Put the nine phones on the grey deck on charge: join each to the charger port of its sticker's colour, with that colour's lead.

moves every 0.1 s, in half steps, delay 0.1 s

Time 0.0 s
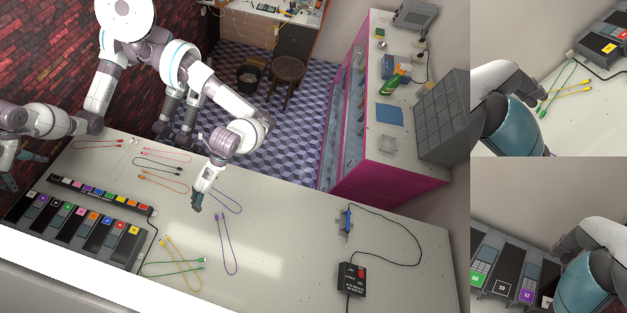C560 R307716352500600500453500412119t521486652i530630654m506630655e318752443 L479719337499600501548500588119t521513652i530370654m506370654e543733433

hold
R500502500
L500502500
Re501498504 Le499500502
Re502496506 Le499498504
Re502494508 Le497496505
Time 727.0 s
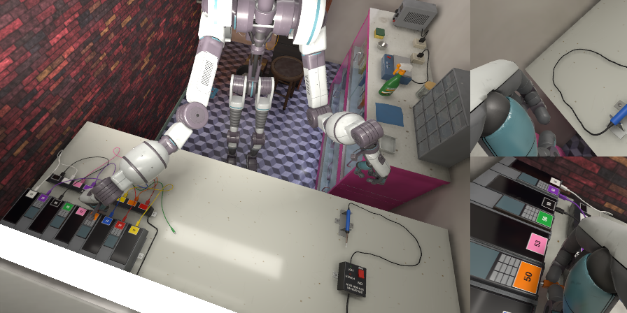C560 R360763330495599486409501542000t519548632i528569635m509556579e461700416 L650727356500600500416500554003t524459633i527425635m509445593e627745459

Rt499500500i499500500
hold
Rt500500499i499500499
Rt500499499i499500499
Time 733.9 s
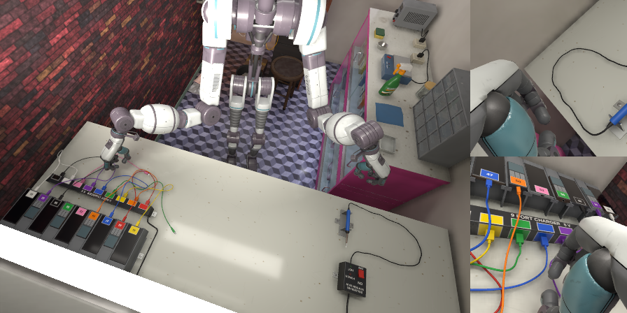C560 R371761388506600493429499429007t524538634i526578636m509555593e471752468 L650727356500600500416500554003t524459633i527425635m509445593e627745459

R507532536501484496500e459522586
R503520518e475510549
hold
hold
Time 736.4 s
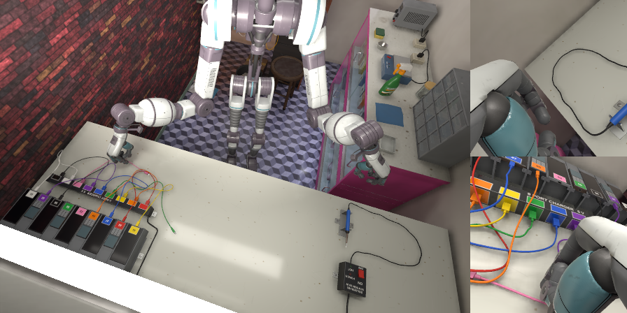C560 R373768397509599494440501420000t532558601i525565655m508554596e462758487 L649727356500600500416500554003t524459633i527425635m509445593e627745459

R531500486e488508537
R539500484i501494499e485508540
R536504483498498501500i500497499e485506540
R533514486i499500500e483504541
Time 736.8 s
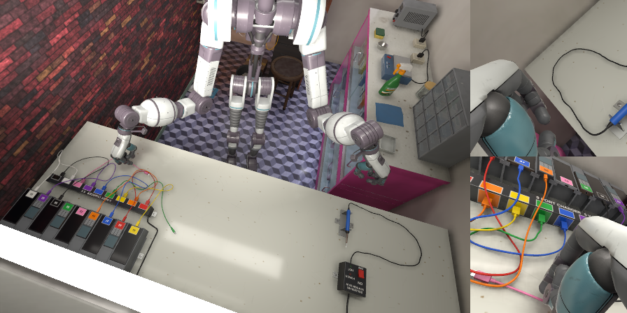C560 R379768394508600495439501420000t530555599i526560654m509554593e459759493 L649727356500600500416500554003t524459633i527425635m509445593e627745459

R524520489e481502539
R511524495e481500533
R502520499e486500523
Ri500499500e493500512
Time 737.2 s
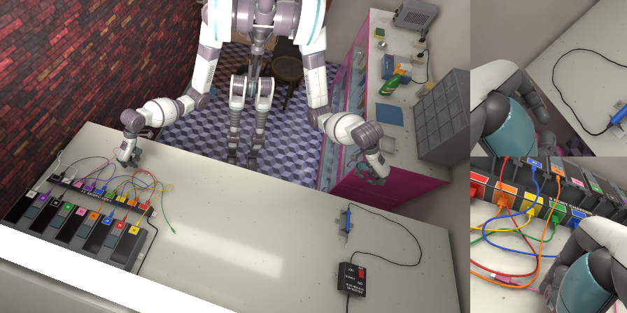C560 R384772392508600494440500420000t529555600i526560654m509554593e455760501 L649727356500600500416500554003t524459633i527425635m509445593e627745459

hold
hold
hold
Ri500499500
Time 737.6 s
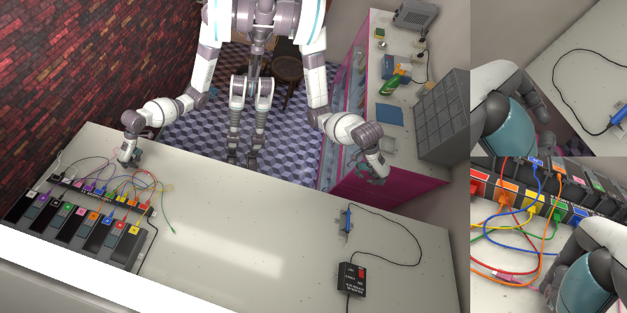C560 R384773392508599494440500420000t529555600i526560654m509554593e454760503 L649727356500600500416500554003t524459633i527425635m509445593e627745459

hold
Re494500506
R502500501e486498515
Re481498518
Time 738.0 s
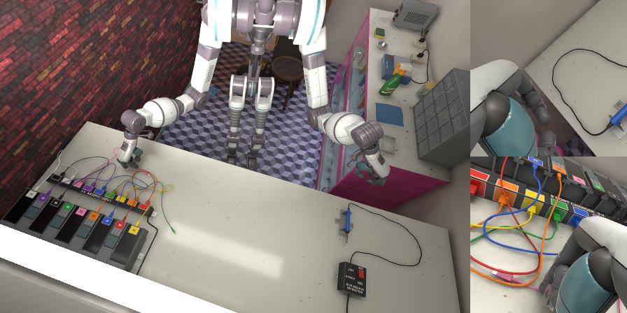C560 R384773392508599494440500420000t529555600i526560654m509554593e454760503 L649727356500600500416500554003t524459633i527425635m509445593e627745459

R501502502e479496519
R492506507i500499500e481496518
R481502514i500499500e484496515
R475502520i500501500
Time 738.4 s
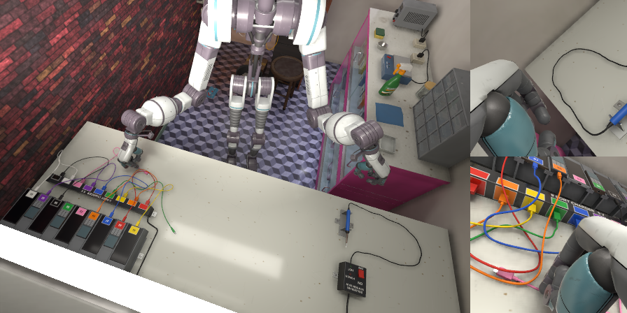C560 R383773392508599494440500420000t529555600i526559654m509554593e450759507 L649727356500600500416500554003t524459633i527425635m509445593e627745459

R471502521i500501500
R471500521
R473502521
R473502521
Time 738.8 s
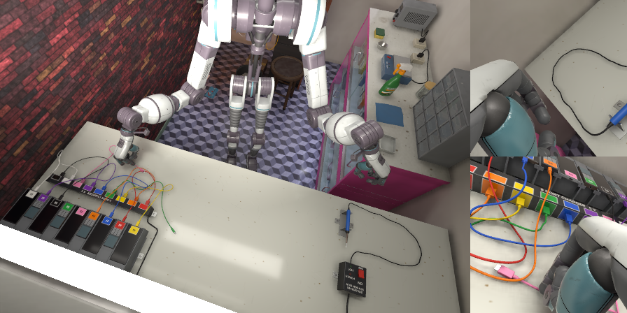C560 R378773397508599494440500420000t529554600i526559653m509554593e447758510 L649727356500600500416500554003t524459633i527425635m509445593e627745459

R473500521
R472500519i499502501
R474500518
R481500514i500501500
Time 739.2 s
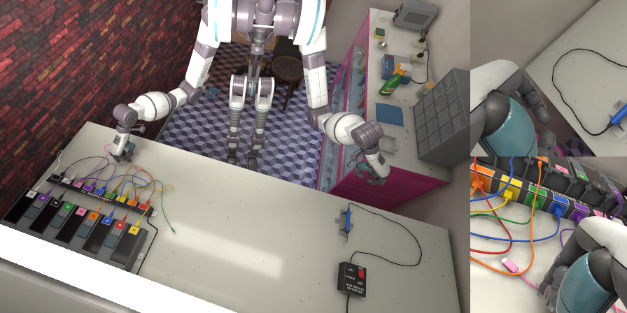C560 R372773401509599494440500420000t529554600i526559654m509554593e444757513 L650727356500600500416500554003t524459633i527425635m509445593e627745459

hold
hold
Ri500499500
Ri500498499
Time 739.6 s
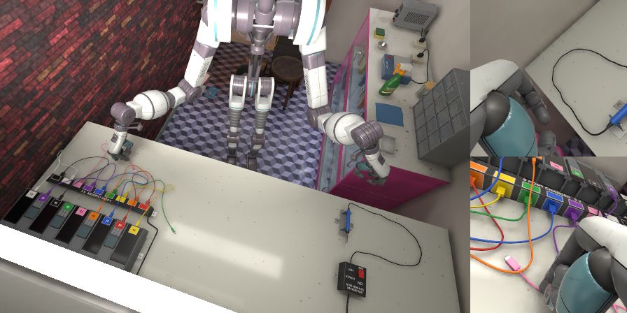C560 R369773403508599494440500420000t529555600i526560654m509554593e442757514 L649727356500600500416500554003t524459633i527425635m509445593e627745459

R495502506i500499500
R486502515
R481502518
R479502521
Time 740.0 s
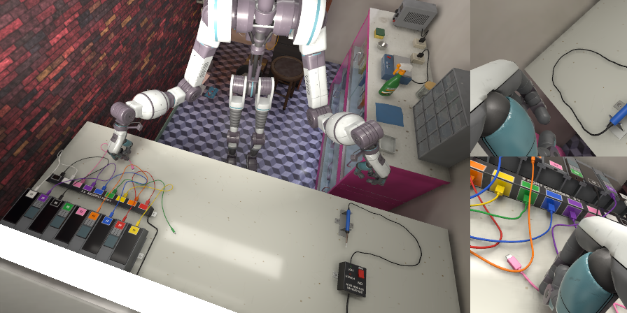C560 R368773404508599494440500420000t529555600i526559653m509554593e442757515 L650727356500600500416500554003t524459633i527425635m509445593e627745459

R479502521
R479502521
R479502521
R479502521
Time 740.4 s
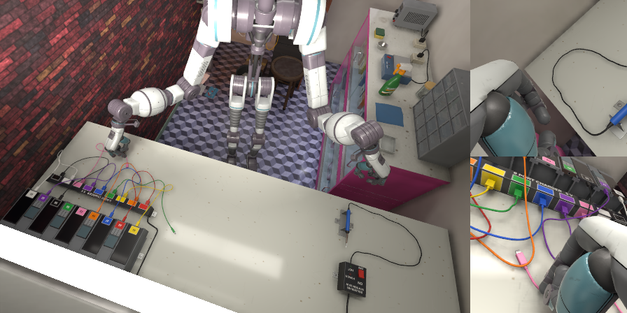C560 R364773408509599494440500420000t529555600i526560654m509554593e440756517 L650727356500600500416500554003t524459633i527425635m509445593e627745459

R486502515
hold
R498502501
hold
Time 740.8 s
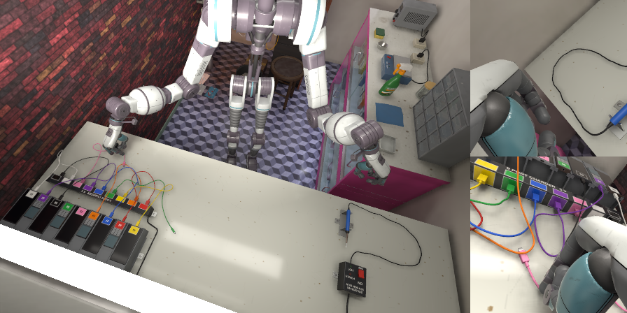C560 R361773411508599494440500420000t529555600i526560654m509554593e439756519 L649727356500600500416500554003t524459633i527425635m509445593e627745459

hold
R495502512
R489502524
R486502529
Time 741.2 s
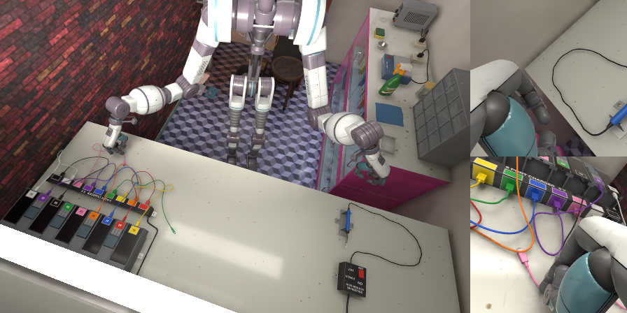C560 R361773413508599494440500420000t529555600i526560654m509554593e439756520 L650727356500600500416500554003t524459633i527425635m509445593e627745459

R486502529
R488502529
R489500526
R494486514
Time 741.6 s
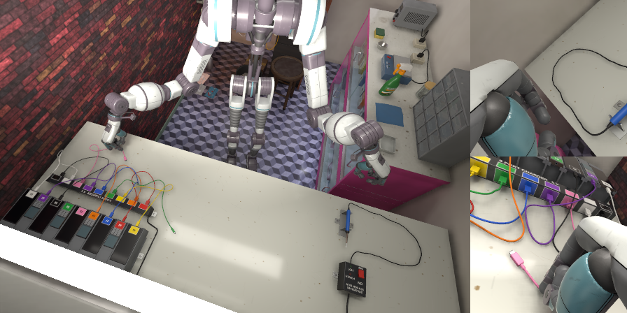C560 R358773419508599494440500420000t529555600i526560654m509554593e438755524 L649727356500600500416500554003t524459633i527425635m509445593e627745459

R500470500
R504460486
R509458481
R509466481
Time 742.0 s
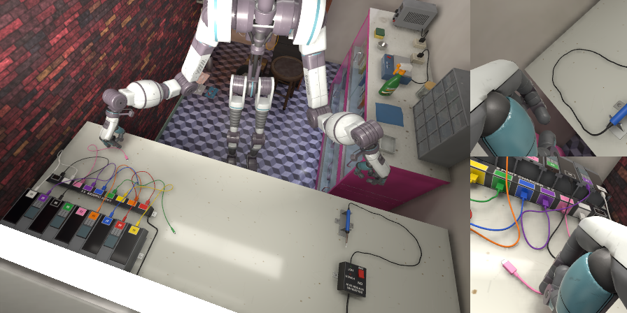C560 R358767419508599494440500420000t529555600i526560654m509554593e436754524 L649727356500600500416500554003t524459633i527425635m509445593e627745459

R508476485e495498478
R504486493
hold
hold
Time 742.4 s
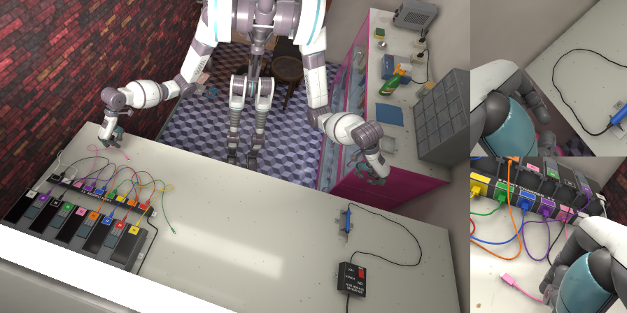C560 R359762416508599494440500420000t529555600i526560654m509554593e435754520 L649727356500600500416500554003t524459633i527425635m509445593e627745459

hold
hold
hold
Rt501500501i500501500
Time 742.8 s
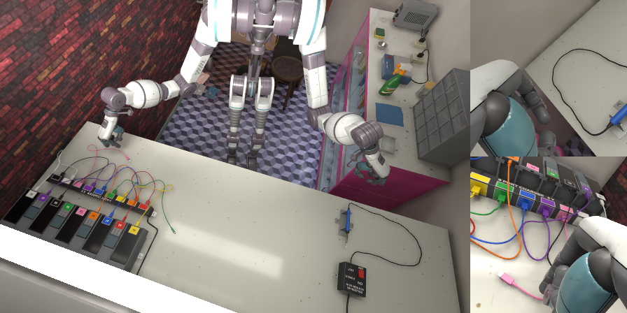C560 R359762416508599494440500420000t529555600i526560654m509554593e435754520 L649727356500600500416500554003t524459633i527425635m509445593e627745459

Rt500500514i498516504
Rt496484542i496540505
Rt493452552i496552502
Rt493439536i498547497
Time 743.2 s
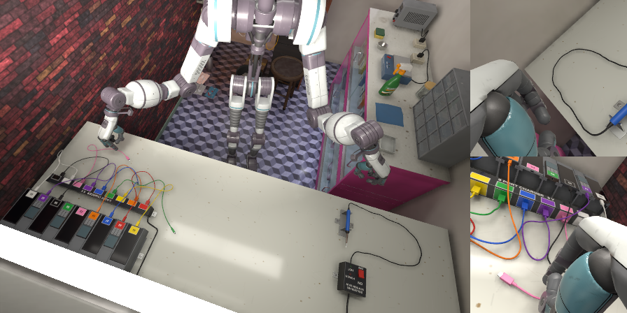C560 R359762416508599494440500420002t527548630i523588659m509554593e435754520 L649727356500600500416500554003t524459633i527425635m509445593e627745459

Rt496451511i500532494
Rt498474497
Rt500489497
hold
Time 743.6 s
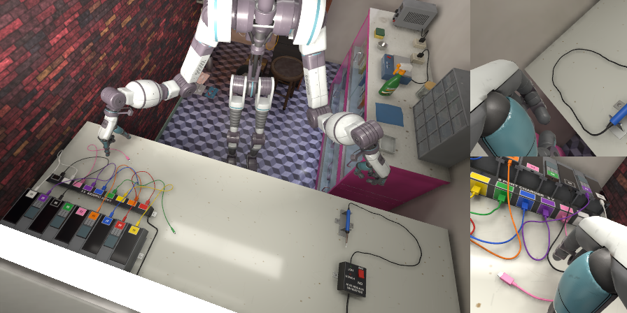C560 R359762416508599494440500420083t521488652i522629653m509554593e435754520 L649727356500600500416500554003t524459633i527425635m509445593e627745459

R501502498500502500500t500505501i500498501
R504508493500512500500t500510502i500494502
R507514488500522500500t500513501i500491501
R508516485500530500500t500512500i500490501
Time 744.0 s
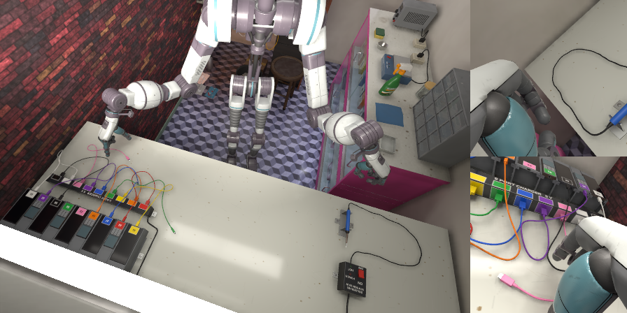C560 R360764415508599493435500424075t522494653i522625654m509554593e436754519 L649727356500600500416500554003t524459633i527425635m509445593e627745459

R507518483500532500500t499510500i499490500
R508518485500524500500t499509500i499491500
R506516486500514500500t500509499i500490500
R502510493501506502500t501510493i500490497
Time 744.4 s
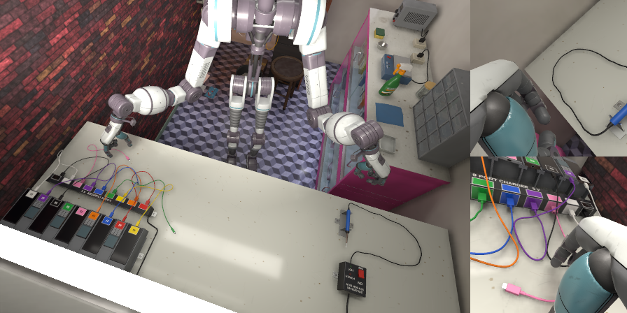C560 R361767412507599492422501438054t521508653i521611655m509554593e444757514 L650727356500600500416500554003t524459633i527425635m509445593e627745459

R501504498t502511486i501489491
Rt502509483i502490486
Rt502506487i503491484
Rt501506493i502492489
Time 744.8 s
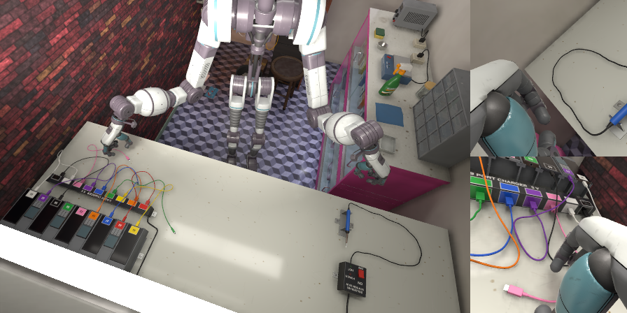C560 R361768411507599492421500439033t524522638i523596643m509554593e445758513 L649727356500600500416500554003t524459633i527425635m509445593e627745459

Rt500508497i501491495
Rt500510499i501491499
Ri501490500
Ri501495500
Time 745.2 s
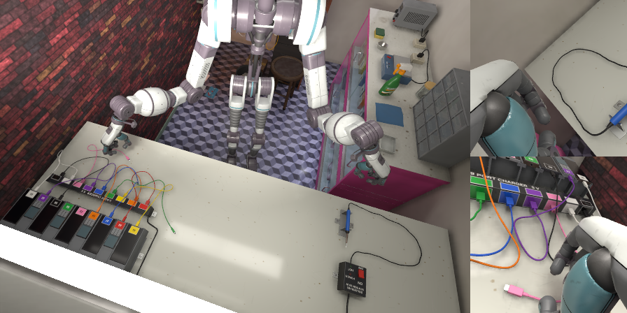C560 R361768411507599492421500439017t524531633i525584635m509554593e445758513 L649727356500600500416500554003t524459633i527425635m509445593e627745459

Rt500505500i501495500
Rt500496500i500499500
Rt500501498i501494498m500500497
Rt500499500i500499500m499500500
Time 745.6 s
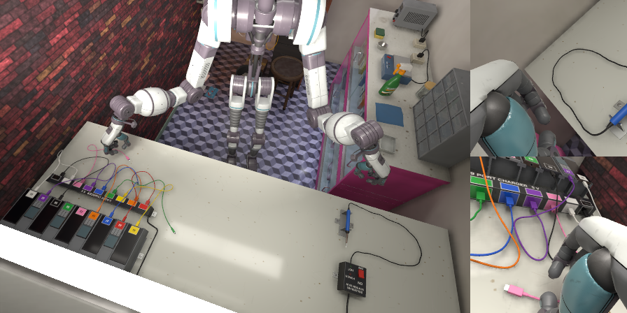C560 R361768411507599492421500439012t524534633i526579635m509554593e445758513 L649727356500600500416500554003t524459633i527425635m509445593e627745459

Rt500503500m500500501
Rt500504501
Rt500502499i500498499
Rt500507497i501493497m500500497
Rt500501500i500500501m499500500
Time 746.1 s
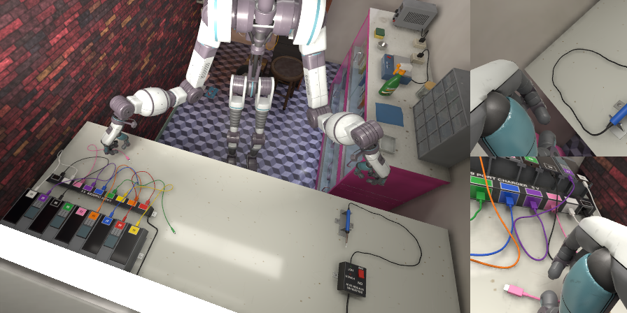C560 R361768411507599492421500439007t524538633i527576634m509554593e445758513 L649727356500600500416500554003t524459633i527425635m509445593e627745459

Rt500502500i500499500m500500499
Rt500499502i499504502m500500502
Rt500499501
hold
R502502499
R508508493498500501500
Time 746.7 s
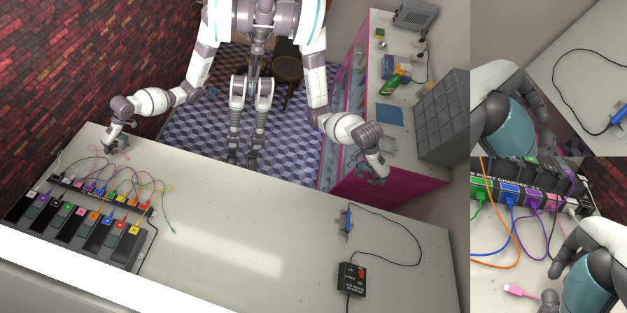C560 R361768411507599492421500439006t524539633i526577635m508554593e445758513 L649727356500600500416500554003t524459633i527425635m509445593e627745459

R519518486495500504500
R526528482494498506500
R526532482494498508500
R519532486495500506500
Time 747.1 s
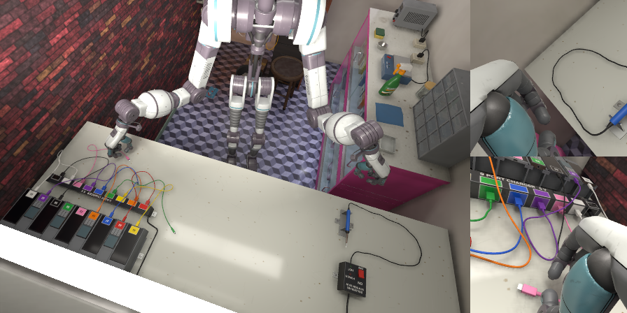C560 R365772408504599489421496438006t524539633i526577635m508554593e449759514 L649727356500600500416500554003t524459633i527425635m509445593e627745459

R510528491497500503500
R505522494
R501518498
hold
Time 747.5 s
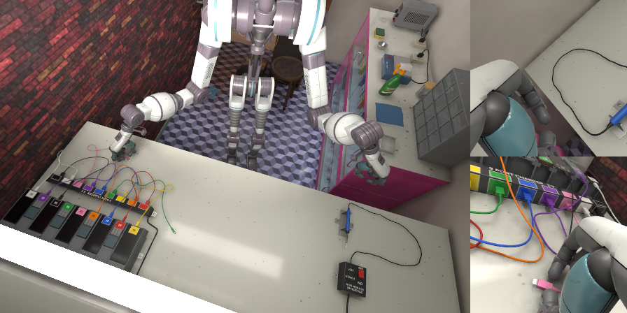C560 R368778406502599487422493438006t524539633i526577635m508554593e454761515 L649727356500600500416500554003t524459633i527425635m509445593e627745459

hold
R500504500
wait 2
R498504501t500499501
R498506501t500502501i500498500
Rt500505501i501495500
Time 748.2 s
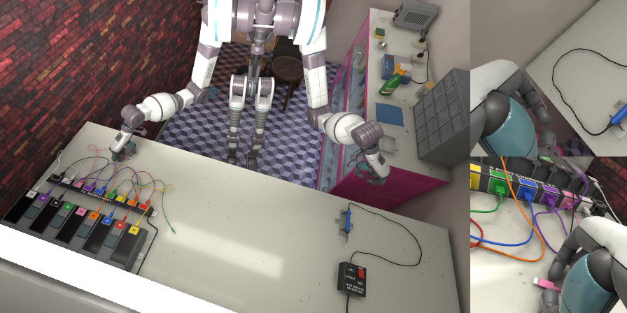C560 R368778406502599487422493438006t524539633i526577636m508554593e454761515 L650727356500600500416500554003t524459633i527425635m509445593e627745459

Ri501495500
Ri501495500
Rt500502501i501495500
Rt500499500i500498499
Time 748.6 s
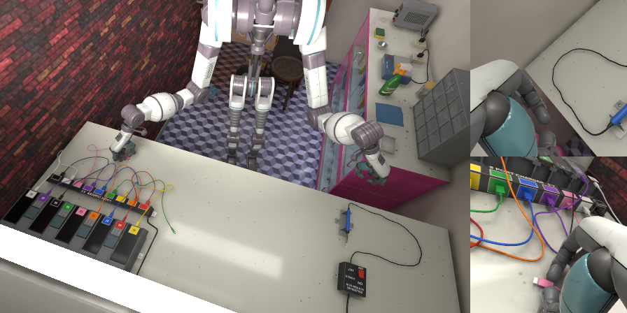C560 R368778406502599487422493438000t524543633i527572636m508554593e454761515 L650727356500600500416500554003t524459633i527425635m509445593e627745459

Rt500502498i500496497m500500497
Rt500501499i500498498m500500496
Rt500503499i500497499
R498502501m500500497
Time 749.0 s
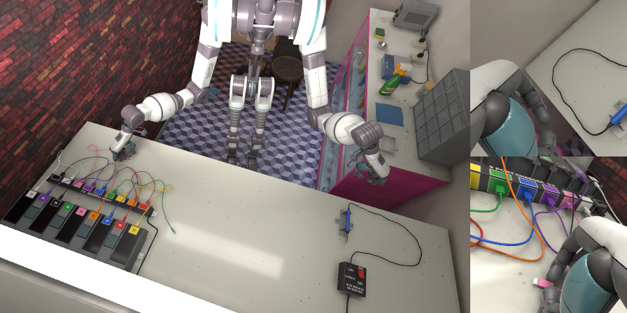C560 R368778406502599487422493438000t524543632i527571635m508554590e454761515 L650727356500600500416500554003t524459633i527425635m509445593e627745459

R498500501
R498494501
R498486501
R500468500t501504499i501496498m500500499
R502456499
